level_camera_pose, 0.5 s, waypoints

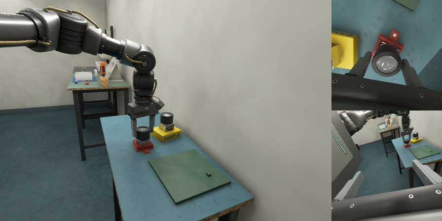R -33 85 -105, -35 22 91, 94 2 35, 110. L -75 323 634, 0 100 0, -80 0 -59, 67. Camera 391, 2 34 94, 100 -5 0
R492521224465522591594502535110 L481581408500600500420500441067

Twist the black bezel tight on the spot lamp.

L481581409500600500513500401067
